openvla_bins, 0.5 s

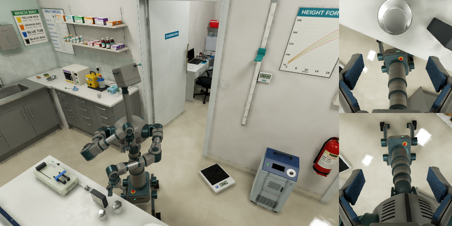R -283 290 1415, 0 84 54, -100 5 -8, 96. L -360 551 1302, 0 84 54, -99 -6 9, 96. Base. Camera 2186, 0 -84 -54

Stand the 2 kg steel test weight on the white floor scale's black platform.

128 128 128 128 128 128 255 128 155 128 128 128 128 255 128 128 128
